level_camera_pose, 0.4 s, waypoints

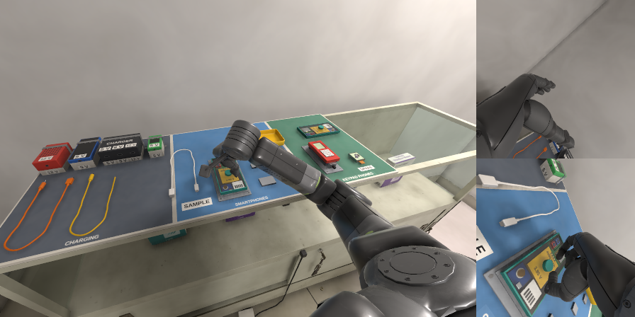R -26 429 477, 22 95 21, -63 -2 77, 15, tips 18 26 106, 17 67 108, 6 45 63, -10 42 56, -22 42 51. L -565 93 59, 9 1 100, 100 4 -9, 96, tips 15 12 123, 21 -106 124, 4 -106 125, -13 -107 122, -28 -104 102. Base. Head -32 39. Camera 470, 0 63 78, 100 0 0
R493607369522595521437498577015t500500500i500500500m500500500r500500500l500500500 L359523265509501600600504491096t500500500i500500500m500500500r500500500l500500500 B500500500 E500500

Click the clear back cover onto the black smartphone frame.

R498590359502597525425485564040t497482512i498517511m500498510r500499508l501498506 L359523265509500600600505491096
